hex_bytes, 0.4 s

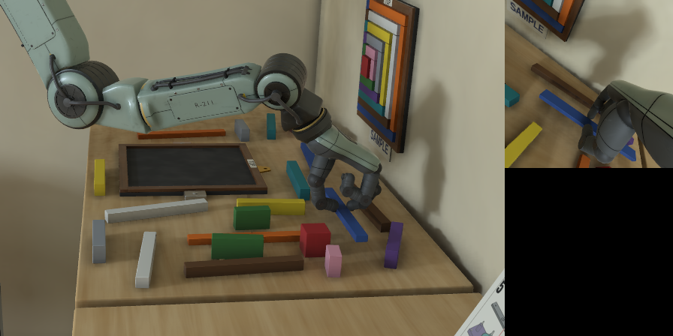R 177 516 1274, 1 100 0, 99 -1 17, 6, tips 22 37 129, 24 70 131, 8 53 76, -14 50 68. Base. Camera 542, 1 33 94, 100 -5 0

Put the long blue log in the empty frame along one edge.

B7C55C6BE8087EA803FFF80080080080080080080080080080080B7F3800800800
